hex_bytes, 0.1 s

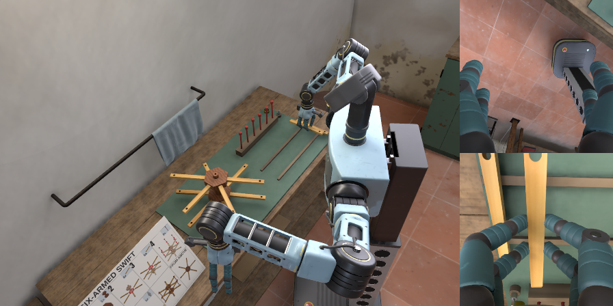R 244 1324 1383, 0 100 0, -61 0 -79, 11, tips 18 -14 130, 19 14 130, -19 14 130, -19 -14 130. L -115 921 448, 0 100 0, 17 0 99, 112, tips 19 66 131, 19 -66 131, -19 -66 131, -19 66 131. Base. Camera 1404, -8 73 68, 99 11 0

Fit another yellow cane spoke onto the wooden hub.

7988EE7988037FE722FFF800800800800800800800800800800800800800800800800800800000800800800800800800800800800800800800800800800
